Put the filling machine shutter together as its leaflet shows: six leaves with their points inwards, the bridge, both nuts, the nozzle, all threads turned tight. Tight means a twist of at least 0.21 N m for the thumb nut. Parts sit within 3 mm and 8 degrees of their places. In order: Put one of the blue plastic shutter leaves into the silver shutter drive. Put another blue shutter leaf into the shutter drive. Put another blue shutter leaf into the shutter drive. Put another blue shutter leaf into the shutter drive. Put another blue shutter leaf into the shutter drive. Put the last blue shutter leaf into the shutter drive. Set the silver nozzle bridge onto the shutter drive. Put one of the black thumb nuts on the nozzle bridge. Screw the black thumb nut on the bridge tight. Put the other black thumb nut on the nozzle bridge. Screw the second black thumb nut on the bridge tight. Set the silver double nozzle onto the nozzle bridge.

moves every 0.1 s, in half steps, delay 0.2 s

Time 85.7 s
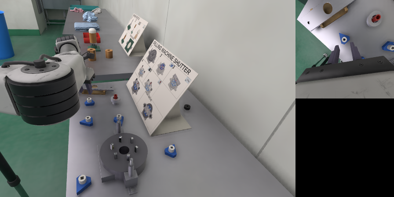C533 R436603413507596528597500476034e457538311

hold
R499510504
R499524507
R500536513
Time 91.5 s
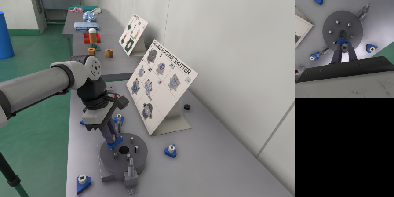C533 R477600343527596496482501402019e425530264

R500522500
R500518500
R500512500
R500506500
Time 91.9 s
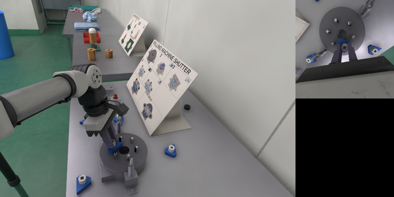C533 R477605343527596496482501402019e425533264

hold
hold
R500504500500500500510
hold
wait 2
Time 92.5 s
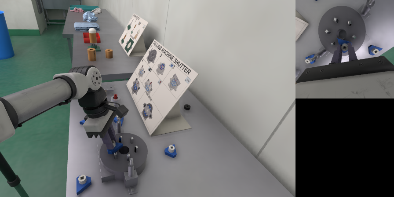C533 R477605343528596495482501402019e425533264

R500500500502500501500
hold
hold
hold
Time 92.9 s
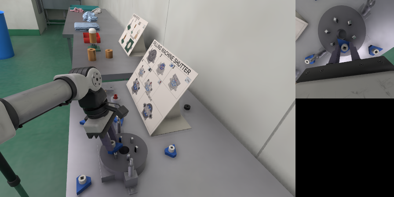C533 R477606343527596496482501402029e425533264

R494482501
R489464501
R481460492500492500500
R472468477499484502505
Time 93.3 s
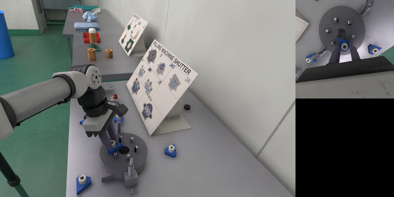C533 R476602343527596496482501402029e424531264

R464482458499476502500
R457498445500468500500
R455512438500466500500e399516444
R454520435500466500500e394520453
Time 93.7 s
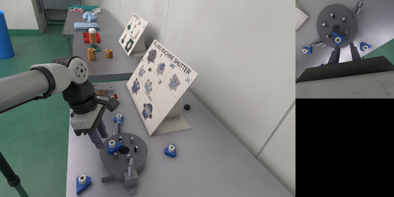C533 R468597335528596500499500400034e411529256

R458526438500464500500e392524459
R462528442501466498500e396518470
R472526455501474498500e421512483
R481522472498482499500e453510491
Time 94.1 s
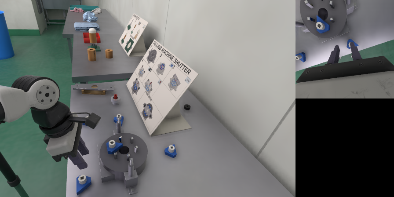C533 R459603322528596508525500403034e387534247

R492512488
R498504496500498500500
hold
hold
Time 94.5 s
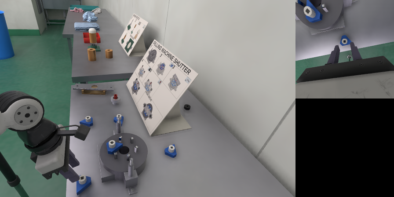C533 R457605318528596509533500406034e381535246

R504514501
R509530505499498502500
R511540506
R512542504500498500500
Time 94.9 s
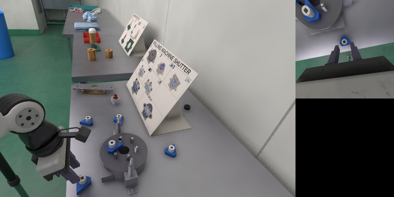C533 R457609318527596509534500406034e383537246

R510532503
R506520502
R502510501
hold
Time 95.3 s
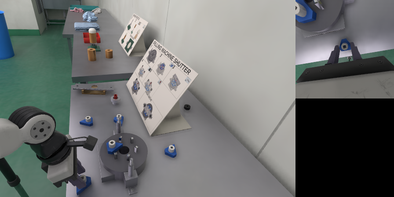C533 R459616319527596510535500406034e386541246

R500500500
R500500500500500500466
hold
hold
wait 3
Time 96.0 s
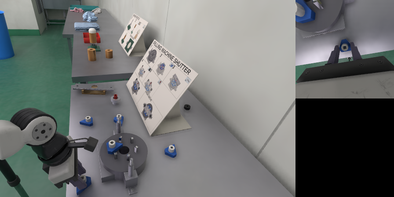C533 R460616319527596510535500406026e386541246

hold
hold
R501478498
R503456497
R507440488
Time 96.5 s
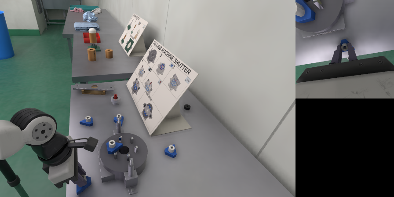C533 R460616319527596510535500406019e386540246

R514434486
R531430509
R547434540
R560446563
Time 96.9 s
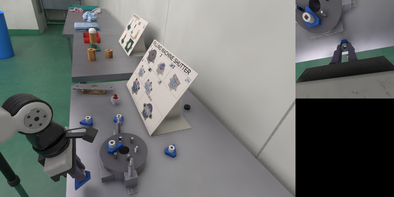C533 R462602317527596510534500406019e386532247

R565460573500502500500
R568478578
R570494582
R569508581
